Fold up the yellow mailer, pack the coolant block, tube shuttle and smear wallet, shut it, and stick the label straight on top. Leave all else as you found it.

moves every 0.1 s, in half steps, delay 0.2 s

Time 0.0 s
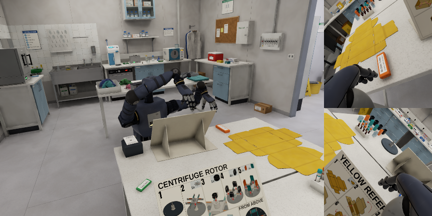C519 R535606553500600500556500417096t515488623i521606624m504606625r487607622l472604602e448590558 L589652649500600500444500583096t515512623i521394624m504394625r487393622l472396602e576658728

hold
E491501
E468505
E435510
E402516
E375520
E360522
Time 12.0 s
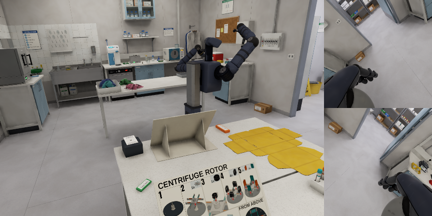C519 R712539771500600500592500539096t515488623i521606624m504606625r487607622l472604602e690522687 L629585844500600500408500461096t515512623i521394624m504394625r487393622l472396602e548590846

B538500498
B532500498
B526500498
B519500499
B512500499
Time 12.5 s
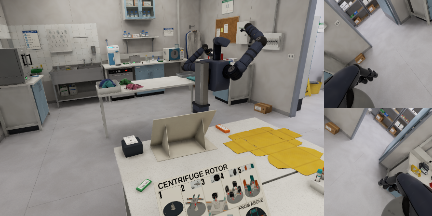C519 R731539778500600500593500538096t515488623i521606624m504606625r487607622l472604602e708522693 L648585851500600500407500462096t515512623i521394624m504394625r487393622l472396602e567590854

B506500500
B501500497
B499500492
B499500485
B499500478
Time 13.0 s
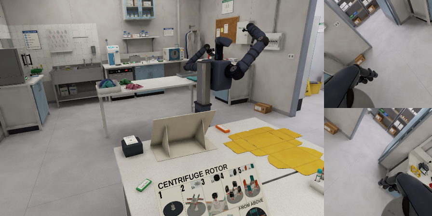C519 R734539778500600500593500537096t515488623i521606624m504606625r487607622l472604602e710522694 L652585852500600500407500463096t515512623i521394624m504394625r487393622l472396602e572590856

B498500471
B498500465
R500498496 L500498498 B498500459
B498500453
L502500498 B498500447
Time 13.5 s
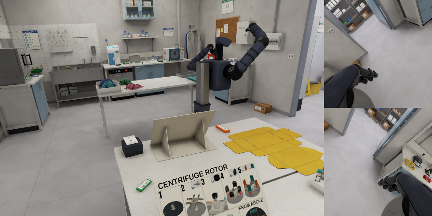C519 R738539766500600500596500528096t515488623i521606624m504606625r487607622l472604602e707522686 L663585848500600500404500472096t515512623i521394624m504394625r487393622l472396602e582590859

B497500442
B497500437
R499500498 B497500433
L499498498 B497500428
B496500425
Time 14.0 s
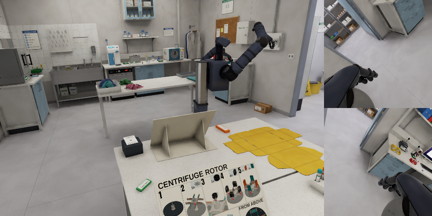C519 R742539736500600500600500505096t515488623i521606624m504606625r487607622l472604602e692522664 L689585833500600500400500495096t515512623i521394624m504394625r487393622l472396602e615590863

R499500498 B496500421
B496500419
L499500498 B496500417
R499500498 B496500415
B496500413
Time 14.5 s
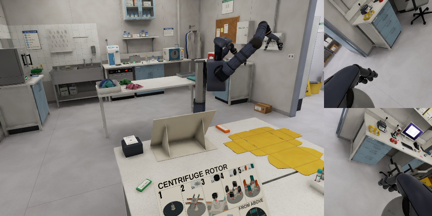C519 R738539699500600500597500476096t515488623i521606624m504606625r487607622l472604602e669522645 L715585807500600500403500525096t515512623i521394624m504394625r487393622l472396602e653590858

B496500413
B496500413
B496500414
B496500415
B496500417
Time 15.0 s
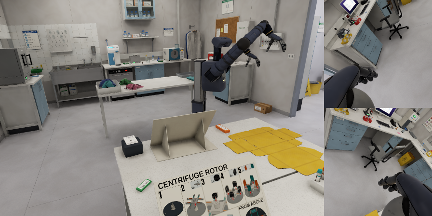C519 R721539662500600500584500446096t515488623i521606624m504606625r487607622l472604602e639522632 L734585771500600500416500554096t515512623i521394624m504394625r487393622l472396602e691590839

B496500418
B496500421
B496500425
B497500429
B497500433
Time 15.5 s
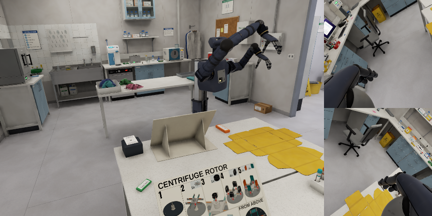C519 R698539636500600500567500426096t515488623i521606624m504606625r487607622l472604602e614522629 L740585738500600500433500574096t515512623i521394624m504394625r487393622l472396602e714590818

B497500437
B497500443
R500498502 L500500502 B497500448
B498500454
B498500460
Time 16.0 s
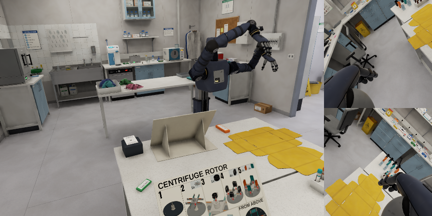C519 R674539619500600500548500412096t515488623i521606624m504606625r487607622l472604602e589522632 L738585708500600500452500588096t515512623i521394624m504394625r487393622l472396602e732590791

B498500466
L500500502 B498500473
R502500502 B499500479
B500500486
R502500502 L502500502 B500500493
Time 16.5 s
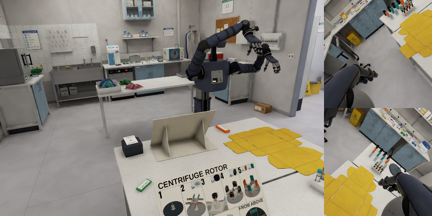C519 R658539612500600500536500407096t515488623i521606624m504606625r487607622l472604602e575522637 L734585693500600500464500593096t515512623i521394624m504394625r487393622l472396602e739590774

hold
hold
hold
hold
hold
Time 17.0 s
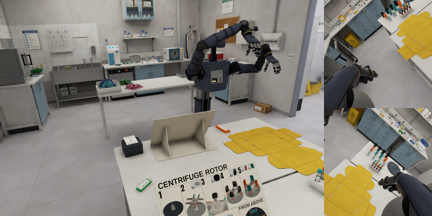C519 R656539612500600500534500406096t515488623i521606624m504606625r487607622l472604602e573522638 L733585691500600500466500594096t515512623i521394624m504394625r487393622l472396602e740590771

hold
E511507
E535522
E565539
E586552
E586552
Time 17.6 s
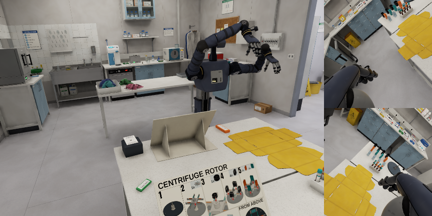C519 R657539612500600500534500406096t515488623i521606624m504606625r487607622l472604602e573522638 L733585691500600500466500594096t515512623i521394624m504394625r487393622l472396602e740590771

E564538
hold
hold
hold
hold
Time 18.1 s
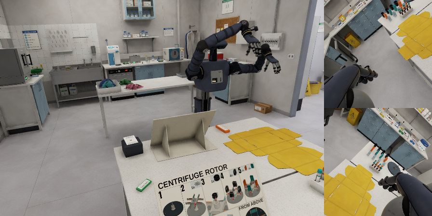C519 R657539612500600500534500406096t515488623i521606624m504606625r487607622l472604602e573522638 L733585691500600500466500594096t515512623i521394624m504394625r487393622l472396602e740590771

hold
hold
R485542499499484497500t500501500i500499500m500498500r500498500l500499501 L508522465487504502500e495522507
R473584499499470497500t500505501i500497501r500497500l500498501 L514536435477506500500
R463604496499464497500t500502501m500497500 L503506437490502499500
R462602495499464497500t500502501i500497501m500496500r500497500l500499501e421558453 L489468460509498499500
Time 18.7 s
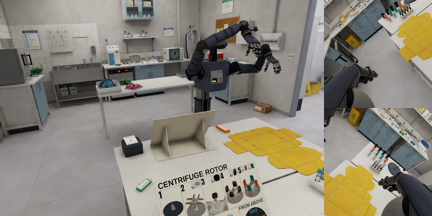C519 R656542612501600500538499408096t515488623i521605624m504606625r487606622l472604602e570524636 L734587688500600496467503594096t515512623i521394624m504394625r487393622l472396602e740592771

R462600499501464498500m500497500l500499501e423560460 L486458485515496499500
R463598502501464498500t500503500i500497500m500497500r500497500e427566466 L492470506511496500500
R463598504501464498500t500507502i500497501m500499500l500498501e430572471 L497486509506498500500
R463598504501464498500t500503500i500498500m500497500r500497500l500498501e431574478 L500494506
R461600503500462500500t500507501i500497500l500497501e433572485
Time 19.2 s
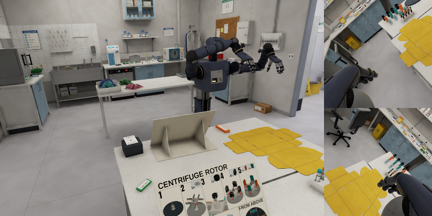C519 R645571611503600499569497427091t515494624i521600626m504601625r488601622l472601604e546544622 L733582680500600499466501594096t515512623i521394624m504394625r487393622l472396602e744584763

R458600500502462501500t500517502i500492501m500495500r500496500l500497502e435572492
R458600500502464501500t500500499i500498499m500497500l500501500
R460600501500464500500i500499499m500496500r500497500l500497501
R463600502500464500500t500491497i500501499m500498500r500498500l501498501
R463600502500464500500t500501499i500498500m500497500r500497500l500496502
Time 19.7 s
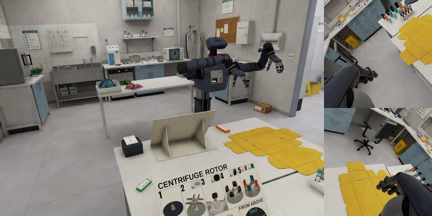C519 R635598612504600501589497455076t515503626i521594626m504596625r488596622l472599605e530563620 L733582681500600500466500594096t515512623i521394624m504394625r487393622l472396602e744584763

R466602501499464502500t500508501i500495500e462558510
R466602501499464502500t500517501i500490501m500495500r500496500l500498501e471550511
R466600501500464500500t500503500i500499500m500499500e474550512
R466598501500462500500t500509499i500496500m500496500r500497500l500497501e474546512
R464596500500462500500t500495499i500501499m500498500r500498500
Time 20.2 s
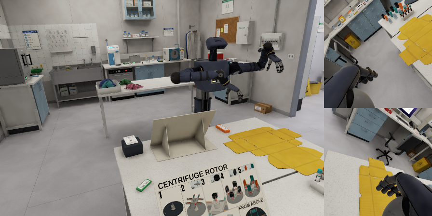C519 R625625612502600501599498487064t515510625i521587626m504591625r488592622l472593608e520579623 L733582681500600500466500594096t515512623i521394624m504394625r487393622l472396602e744583763

R464594500498462499500t500504500i500497500m500497500r500497500l500497501
R463596502498464499500t500496500i500500499m500498500
R464596504498464499500t500499500i500498500m500497500r500497500l500497500
R466598505500466500500t500503500i500498500m500499500l500498500
R471594505500470500500t500500499i500499500m500498500r500498500e506534502
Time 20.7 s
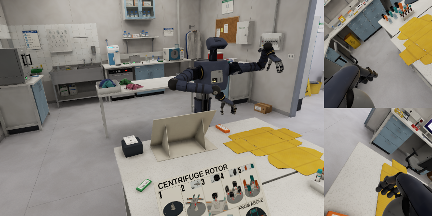C519 R616651613503600501598497521062t515509625i521586625m504587625r488588622l472589609e516591626 L733582681500600500466500594096t515512623i521394624m504394625r487393622l472396602e744584763

R482560502498482499500t500499500e506520500
Rt500498500
hold
hold
hold
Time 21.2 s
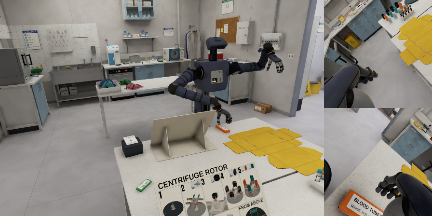C519 R611667613503600501593497537061t515509624i521584625m504585625r488585622l472587609e517597626 L733582680500600500466500594096t515512623i521394624m504394625r487393622l472396602e744584763

R498500499
L499500497
hold
hold
hold
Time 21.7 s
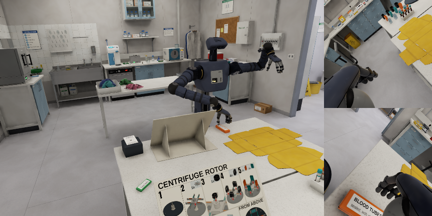C519 R610667613503600501593497537061t515509624i521584625m504585625r488585622l472587609e517596626 L733582680500600500466500594096t515512623i521394624m504394625r487393622l472396602e744584763

R502516501
R502532501501500503500
R500538500
R500536500
R500534500 L500500500
R500530500
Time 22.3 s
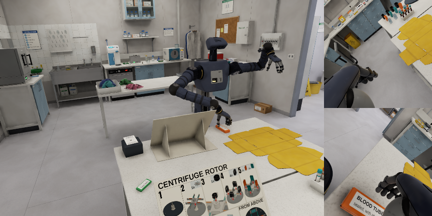C519 R611673613502600502593498537061t515509624i521584625m504585625r488585622l472587609e519600626 L733582680500600500466500594096t515512623i521394624m504394625r487393622l472396602e744583763

R500522500
R500514500
hold
hold
hold
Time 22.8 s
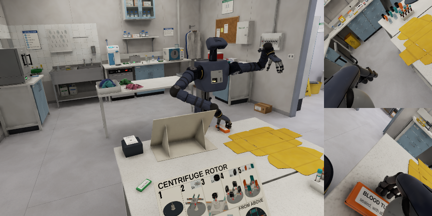C519 R611679613502600501593498537061t515509624i521584625m504585625r488585622l472587609e520602626 L733582680500600500466500594096t515512623i521394624m504394625r487393622l472396602e744583763

Rt500503500i500498500m500499500r500498500l500498500
Rt501510500i500495500m500497500
Rt501517499i500491500m500495500 L500500500
Rt501520497i500490499m500494499
R500502500t500511498m500495499r500495500l500495500
Rt499492500i500502500m499500500r500497500l500497500
Rt499495501i500499501m500498501r500495500l500496500
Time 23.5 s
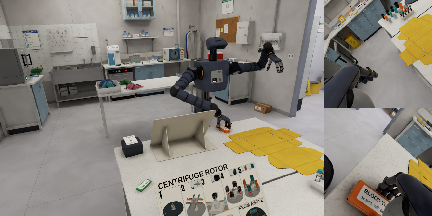C519 R611679613501600501593498537042t515521624i521578625m504579625r488583622l472585609e520602626 L733582680500600500466500594096t515512623i521394624m504394625r487393622l472396602e744584763

Rt500495501i500498501m500497501
Rt500498501i500500501m500495500r500495500l500495500
Rt500506499i500496499m500498499
Rt501515498i500493499m500497499r500495500l500496500
Rt501521496i500490498m500496499r500497500
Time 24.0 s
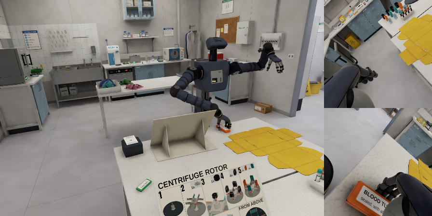C519 R611679613502600501593498537045t515517624i521578626m504576626r488576622l472578609e520602626 L733582680500600500466500594096t515512623i521394624m504394625r487393622l472396602e744584763

hold
Rt501521496i500489498m500494499r500496499l500497500
hold
hold
Rt501521495
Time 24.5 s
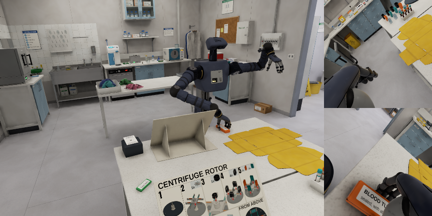C519 R611679613501600501593498537041t515519624i521575625m504575625r488575622l472574609e520602626 L733582680500600500466500594096t515512623i521394624m504394625r487393622l472396602e744584763

hold
hold
R499484502
R499470502
R500466500
R494474498500506500500
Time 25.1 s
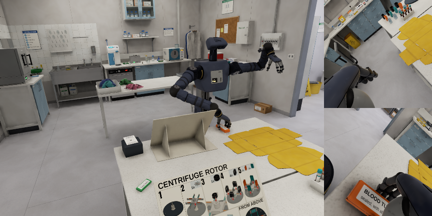C519 R611677613501600501593498537041t516519624i521575625m504575625r488575622l472573609e520602626 L733582680500600500466500594096t515512623i521394624m504394625r487393622l472396602e744584763

R480482495500518500500t499520495i499489498l501499500e474480512
R464490494500532500500e460480524
R458498494500538500500e453480530
R456502493500538500500
R456504493500538500500
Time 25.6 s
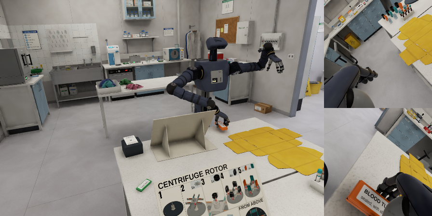C519 R606672612502600501598498521041t516520624i521575625m504575625r487574622l473573609e514597629 L733582680500600500466500594096t515512623i521394624m504394625r487393622l472396602e744583763

R455504495500538500500
R455502495500538500500
R456498493500538500500
R456496493500538500500
R456494493500538500500
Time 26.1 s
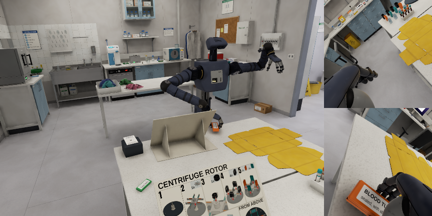C519 R594673610502600500599498486041t516520624i521575625m504575625r487574622l473573609e502594638 L733582680500600500466500594096t515512623i521394624m504394625r487393622l472396602e744583763

R456496493500538500500t498520495m501495499l499500500
R456498493498538499500
R456500493497538501500
R454502492499538502500
R455502490500540500500
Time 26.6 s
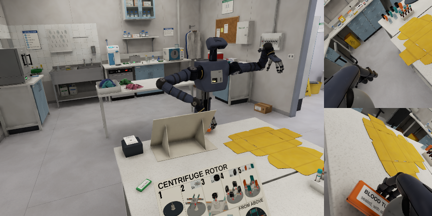C519 R582672608502600499588498453041t515519624i521575625m504575625r487575622l472574609e494591648 L733582680500600500466500594096t515512623i521394624m504394625r487393622l472396602e744583763

R457502491500540500500
R458498492500538500500
R457496491500538500500
R456492493500538500500
R457492491500538500500
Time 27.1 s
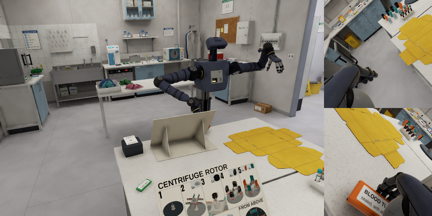C519 R569672606501600498563498423041t515519624i521575625m504575625r487575622l472574609e488588657 L733582680500600500466500594096t515512623i521394624m504394625r487393622l472396602e744583763

R458496492499538502500
R460500492499536502500
R474506495500524500500
R488512498500512500500
R496518501
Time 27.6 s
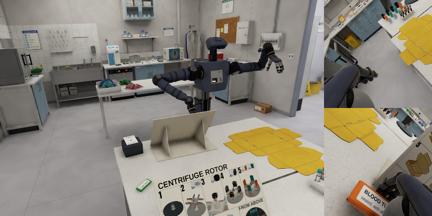C519 R559671604501600498537498407041t515519624i521575625m504575625r487575622l472574609e486586661 L733582680500600500466500594096t515512623i521394624m504394625r487393622l472396602e744583763

R499522502
R502528501
R500530500
R500520500
hold
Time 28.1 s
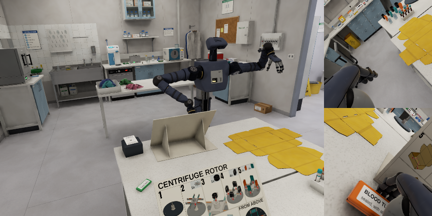C519 R558677604500600498535498406041t515519624i521575625m504575625r487575622l472574609e487587659 L733582680500600500466500594096t515512623i521394624m504394625r487393622l472396602e744583763

hold
hold
Rt499515497i500492499m500496499r501497500l501499500
Rt500505499i500497500m500499500r500499500l500499500
Rt500499500i500501500m500501500r500501500l500501500
R500500500t500498500i500502500m500502500r500502500l500503500
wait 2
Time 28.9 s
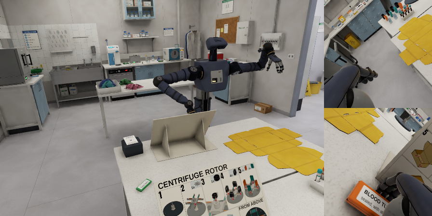C519 R558679604500600498535498406043t515518624i521576625m504576625r488575622l472574609e488589658 L733582680500600500466500594096t515512623i521394624m504394625r487393622l472396602e744583763

Rt500497500i500503500m500503500r500503500l499503500
Rm500502500
Ri500501500
hold
Rt500496500i500502500m500503500r500503500l500505500
Rt500497500l501505500
Rl501504500
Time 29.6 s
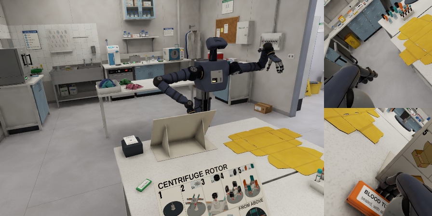C519 R558679604500600498535498406050t515514624i521580625m504580625r488580622l471579609e488589658 L733582680500600500466500594096t515512623i521394624m504394625r487393622l472396602e744583763

hold
Rt500498500i500502500m500502500r500502500l500502500
hold
Rm500501500
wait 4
R500490500
R500478500
R500456500
R500444500
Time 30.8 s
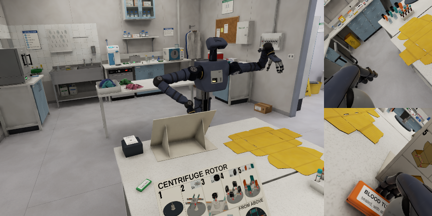C519 R558677604500600498535498406058t515510624i521583625m504584625r488584622l472586609e487588659 L733582680500600500466500594096t515512623i521394624m504394625r487393622l472396602e744583763

R499460502
hold
R500498500
hold
hold
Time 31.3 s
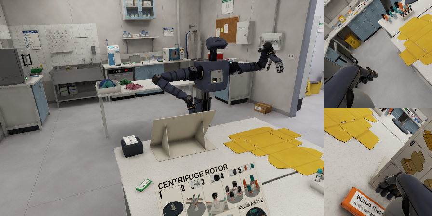C519 R558669604500600498535498406058t515510624i521583625m504584625r488584622l472586609e486585662 L733582680500600500466500594096t515512623i521394624m504394625r487393622l472396602e744583763

R500500500 L502500501
L508500501497498501500
L517502500497494503500
L525504500494492506500
L534504501493490508500
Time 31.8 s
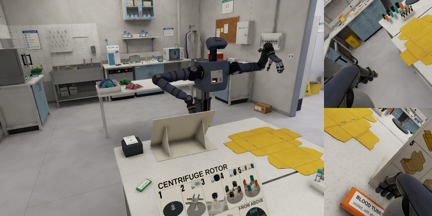C519 R558669604500600498535498406058t515510624i521583625m504584625r488584622l472586609e486585662 L735582680499600499464501593096t515512623i521394624m504394625r487393622l472396602e744584764

L542508502492488510500e494530511
L549512500489486513500e494534506
L555518500486484514500e490538509
L563526501486482516500e488544509
L568534501485482518500e488550504
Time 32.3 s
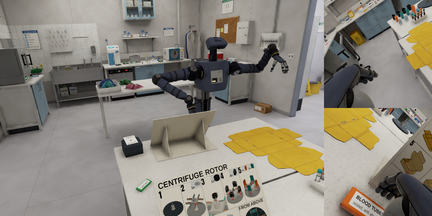C519 R558669604500600498535498406058t515510624i521583625m504584625r488584622l472586609e486585662 L744584680490599491455504589096t515512623i521394624m504394625r487393622l472396602e743590766

L571544497484482520500e487556502
L570556493486482523500e487562495
L569568486486482523500e486566486
L564580476486482523500e484570479
L555592464485484524500e482574468
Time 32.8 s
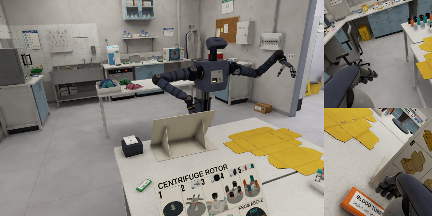C519 R558669604500600498535498406058t515510624i521583625m504584625r488584622l472586609e486585662 L764597678473592473439505579096t515512623i521394624m504394625r487393622l472396602e739607766

L545602452487488525500e482576455
L530608434489492524500e481572445
L513614415490496522500e481570434
L497614401493498521500e481564423
L480614389498502518500e480556412
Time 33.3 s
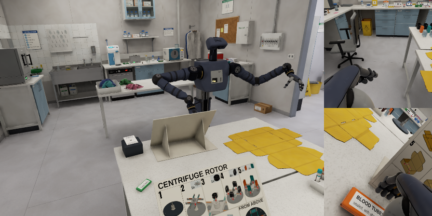C519 R558669604500600498535498406058t515510624i521583625m504584625r488584622l472586609e486585662 L773624663456581460431498573096t515512623i521394624m504394625r487393622l472396602e734626753

L465610377504506514500e480544402
L451604370507508509500e480534395
L438594370511512504500e479522393
L427580370515516499500
L418564371515518493500
